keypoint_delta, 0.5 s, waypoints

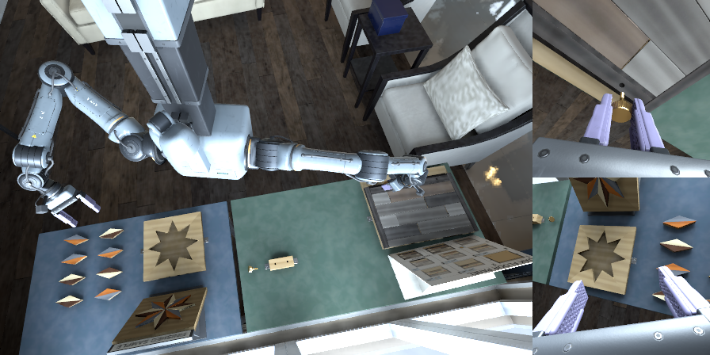R -717 989 297, 42 82 -39, -85 20 -48, 94. L 530 1233 504, -17 96 20, -77 0 -64, 26. Base. Camera 1331, -3 91 41, 100 4 0

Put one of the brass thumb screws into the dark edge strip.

L499514503521501517480501484 B500500500
